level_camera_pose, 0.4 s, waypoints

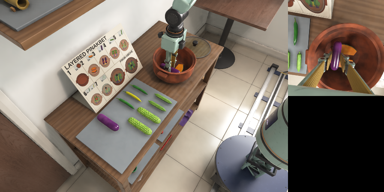R 149 855 832, 1 100 0, 57 0 82, 35. Camera 1703, 0 81 59, 100 1 0
R537714458501600500557500582035

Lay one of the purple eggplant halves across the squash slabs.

R537716458500600500557500582050
